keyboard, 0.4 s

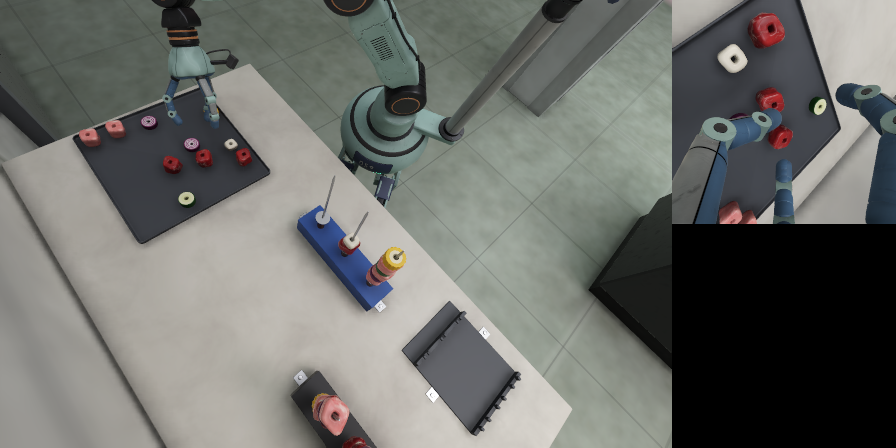R -219 618 545, 16 84 -52, -38 -44 -81, 69, tips 0 -11 146, 50 29 147, -50 29 147. Base. Camera 743, 15 90 42, 99 -16 0

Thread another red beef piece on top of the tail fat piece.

> a8 f35 w8 k1 q1 l1
